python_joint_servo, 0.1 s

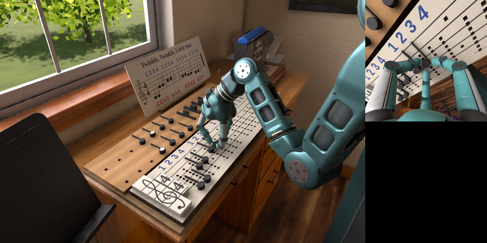R joints 70 5 124 27 -97 147, 247 -307 52, 2 0 -100, -90 44 -2, 27, tips 0 -21 151, 20 11 152, -18 11 152. Torso joints 635. Base. Camera 432 315 528, -11 -84 -53, -99 15 -3
arm.servo_j([1.222, 0.095, 2.160, 0.479, -1.685, 2.573])
arm.gripper.move(0.027)
arm.move_thumb(0.000, -0.021, 0.151)
arm.move_index(0.020, 0.011, 0.152)
arm.move_middle(-0.018, 0.011, 0.152)
torso.move(0.635)
base.move(0.000, 0.000, 0.000)

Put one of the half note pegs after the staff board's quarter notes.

arm.servo_j([1.192, 0.137, 2.190, 0.467, -1.739, 2.626])
arm.gripper.move(0.033)
arm.move_thumb(0.000, -0.024, 0.152)
arm.move_index(0.022, 0.012, 0.153)
arm.move_middle(-0.021, 0.013, 0.153)
